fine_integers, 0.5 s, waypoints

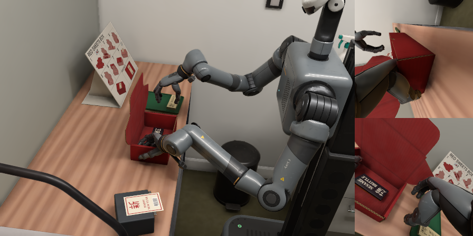R 565 -155 126, 0 0 -100, 100 -2 0, 57, tips 17 10 123, 27 83 124, 6 83 124, -16 84 121. L 612 112 38, 77 5 -63, 0 100 9, 24, tips 17 -26 124, 25 -67 124, 6 -67 125, -14 -67 121. Base. Camera 389 1146 931, 8 -82 -56, -99 -14 6
56524,-15461,12599,-22364,-22022,0,5670,1652,1019,12342,2690,8346,12434,560,8332,12422,-1589,8374,12097,61238,11248,3764,507,22572,969,2419,1660,-2608,12392,2531,-6669,12442,560,-6685,12460,-1441,-6737,12074,0,0,0

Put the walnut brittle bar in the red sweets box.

55554,-30942,9105,-22767,-21578,5,5702,1659,998,12342,2664,8367,12434,560,8351,12425,-1570,8368,12098,61233,11226,3758,505,22574,981,2408,1664,-2580,12349,2547,-6675,12441,560,-6618,12435,-1434,-6704,12080,4,0,2
